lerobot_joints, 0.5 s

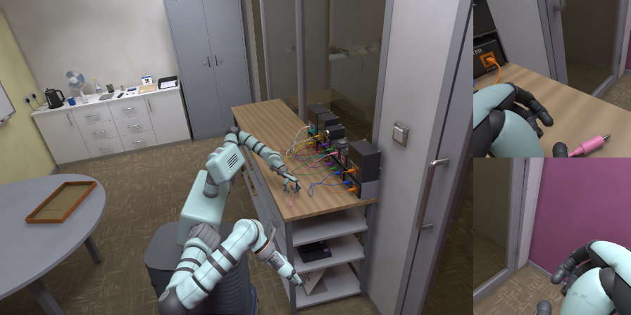R joints 150 122 -95 131 -140 112 -109, 472 -402 243, 46 24 -85, 47 -88 0, 12, tips 14 22 91, 14 57 92, 6 36 62. L joints 101 117 -96 133 -72 24 -160, 461 265 47, -8 -58 -81, -99 13 0, 13, tips 14 -22 90, 14 -58 92, 6 -37 62. Torso joints 97. Base. Camera 471 -1007 1013, -18 85 -49, 98 13 -13
{"right_j1.pos": 149.8, "right_j2.pos": 121.7, "right_j3.pos": -95.2, "right_j4.pos": 131.1, "right_j5.pos": -139.9, "right_j6.pos": 111.6, "right_j7.pos": -109.3, "right_grip.pos": 15, "right_thumb_x.pos": 14.0, "right_thumb_y.pos": 21.7, "right_thumb_z.pos": 90.5, "right_index_x.pos": 14.4, "right_index_y.pos": 57.3, "right_index_z.pos": 91.5, "right_middle_x.pos": 5.6, "right_middle_y.pos": 36.2, "right_middle_z.pos": 62.0, "left_j1.pos": 100.6, "left_j2.pos": 116.6, "left_j3.pos": -95.9, "left_j4.pos": 132.9, "left_j5.pos": -72.0, "left_j6.pos": 24.0, "left_j7.pos": -160.3, "left_grip.pos": 16, "left_thumb_x.pos": 14.2, "left_thumb_y.pos": -21.7, "left_thumb_z.pos": 90.2, "left_index_x.pos": 14.5, "left_index_y.pos": -57.6, "left_index_z.pos": 91.6, "left_middle_x.pos": 5.5, "left_middle_y.pos": -36.6, "left_middle_z.pos": 62.2, "t1.pos": 97.3, "forward.pos": 0.0, "left.pos": 0.0, "turn_left.pos": 0.0}

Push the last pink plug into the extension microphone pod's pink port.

{"right_j1.pos": 149.8, "right_j2.pos": 121.7, "right_j3.pos": -95.2, "right_j4.pos": 131.2, "right_j5.pos": -139.9, "right_j6.pos": 111.6, "right_j7.pos": -109.4, "right_grip.pos": 16, "right_thumb_x.pos": 14.0, "right_thumb_y.pos": 21.8, "right_thumb_z.pos": 90.5, "right_index_x.pos": 14.4, "right_index_y.pos": 57.2, "right_index_z.pos": 91.5, "right_middle_x.pos": 5.6, "right_middle_y.pos": 36.5, "right_middle_z.pos": 61.5, "left_j1.pos": 94.5, "left_j2.pos": 109.9, "left_j3.pos": -94.6, "left_j4.pos": 136.9, "left_j5.pos": -106.7, "left_j6.pos": 17.5, "left_j7.pos": -122.8, "left_grip.pos": 16, "left_thumb_x.pos": 14.3, "left_thumb_y.pos": -21.8, "left_thumb_z.pos": 90.4, "left_index_x.pos": 14.6, "left_index_y.pos": -57.4, "left_index_z.pos": 91.4, "left_middle_x.pos": 5.5, "left_middle_y.pos": -36.7, "left_middle_z.pos": 61.7, "t1.pos": 97.3, "forward.pos": 0.1, "left.pos": -0.2, "turn_left.pos": 0.0}
